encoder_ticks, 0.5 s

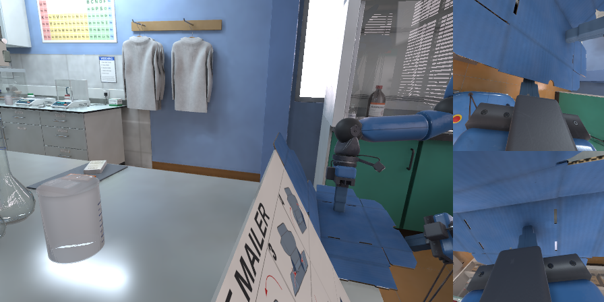R joints -20 8 78 11 -82 20, 459 -30 815, 1 21 -98, -2 -98 -21, 0. L joints -30 -29 89 23 -11 21, 318 61 776, 63 -44 -64, -1 -83 56, 0. Torso joints 779. Base. Camera 609 737 1167, 24 -93 -26, -97 -25 3
1819,2144,2933,2176,1118,2277,0,1710,1719,3060,2307,1928,2285,0,779,0,0,2048

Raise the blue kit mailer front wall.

1818,2148,2905,2177,1139,2273,0,1708,1709,3100,2211,1898,2374,0,778,0,0,2048
